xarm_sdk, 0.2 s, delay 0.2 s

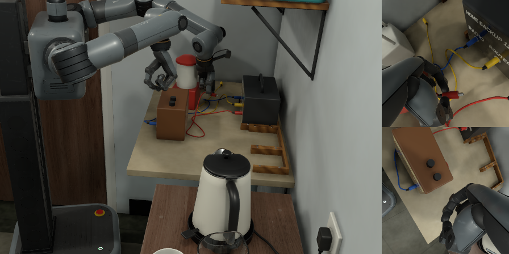R 342 -269 215, -54 -20 -82, 82 6 -56, 0, tips 17 39 107, 24 51 108, 6 44 69, -13 41 61. L 593 -43 81, -2 -38 -92, -27 -89 38, 0, tips 17 -34 107, 25 -55 109, 6 -45 63, -14 -43 57. Base. Camera 187 -1581 798, 19 86 -48, 98 -19 5
right.set_servo_cartesian([341.7, -269.0, 214.7, -145.4, 7.5, 99.7])
right.set_gripper_position(0)
right.move_thumb(16.7, 39.1, 106.6)
right.move_index(24.3, 50.5, 108.1)
right.move_middle(5.6, 44.2, 69.1)
right.move_ring(-13.3, 41.4, 61.4)
left.set_servo_cartesian([592.6, -42.6, 81.2, 157.8, -4.6, -14.8])
left.set_gripper_position(0)
left.move_thumb(16.8, -34.0, 107.3)
left.move_index(24.6, -54.9, 108.7)
left.move_middle(5.6, -44.8, 63.2)
left.move_ring(-13.6, -43.1, 56.6)
base.move(0.0, 0.0, 0.0)

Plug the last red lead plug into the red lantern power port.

right.set_servo_cartesian([340.3, -270.2, 215.5, -145.4, 7.5, 99.2])
right.move_thumb(17.1, 40.6, 106.4)
right.move_index(24.2, 49.3, 107.5)
right.move_middle(5.6, 44.2, 69.3)
right.move_ring(-13.2, 40.9, 61.6)
left.set_servo_cartesian([589.3, -74.5, 80.8, 157.5, -4.9, -18.0])
left.move_thumb(21.3, -51.0, 99.3)
left.move_index(23.7, -37.0, 94.8)
left.move_middle(5.6, -44.8, 63.1)
left.move_ring(-13.5, -42.8, 56.6)
base.move(0.0, 0.0, 2.7)
